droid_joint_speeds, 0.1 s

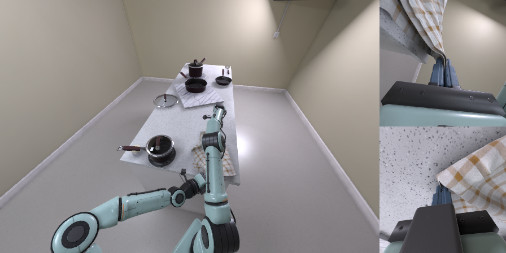R joints 36 46 -46 45 28 74 83, 310 -680 921, 3 -6 -100, -50 86 -6, 2. L joints -17 65 51 118 -22 -15 -143, 113 -362 1002, -25 -93 -26, -15 -23 96, 7. Torso joints 332. Camera 10 -61 1623, 48 -54 -69, -75 -67 0

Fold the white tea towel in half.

[-0.03, -0.03, 0.00, 0.11, -0.01, -0.07, -0.03, 0.98, -0.01, 0.00, 0.00, 0.01, 0.00, -0.01, 0.00, 0.94, 0.000]
